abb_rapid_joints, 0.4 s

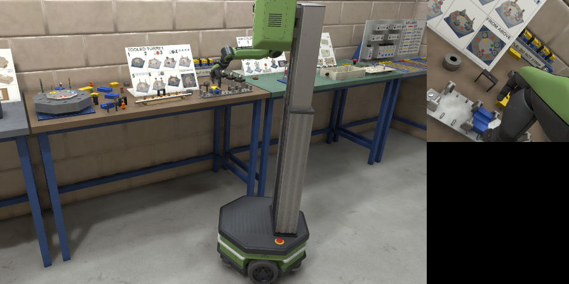R joints -28 45 127 -87 83, 311 -396 937, -3 -5 -100, 54 -84 3, 37, tips 16 11 124, 15 82 125, 6 44 74, -10 40 66. Torso joints 837. Base. Camera 208 1661 1472, 5 -91 -41, -100 -6 3
MoveAbsJ [-28.1,44.8,126.7,-87.4,82.7], vmax, fine, tool0;
g_MoveTo 36.9;
Set_thumb [15.6,10.8,124.0];
Set_index [15.5,81.9,125.5];
Set_middle [6.3,43.6,73.8];
Set_ring [-9.8,39.9,65.5];
Set_torso [837.2];
Set_base [0.0,0.0,0.0];

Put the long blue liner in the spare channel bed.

MoveAbsJ [-27.5,44.4,126.3,-87.5,82.0], vmax, fine, tool0;
g_MoveTo 36.6;
Set_thumb [16.2,10.4,123.8];
Set_index [15.4,82.1,125.5];
Set_middle [6.3,43.6,73.9];
Set_ring [-9.8,40.1,65.2];
Set_base [3.6,0.0,0.4];
